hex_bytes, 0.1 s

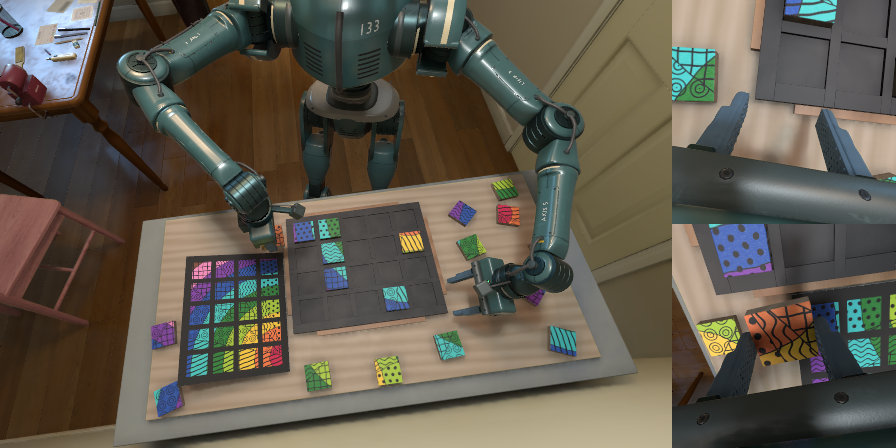R -186 709 290, -1 100 0, 22 0 -98, 53. L 246 754 152, -51 86 -2, -4 1 100, 63. Base. Camera 820, -4 91 41, 100 4 0

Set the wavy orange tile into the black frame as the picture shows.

9547EF7FC7FB7FF8128F37417767918A28186F56C8800800800
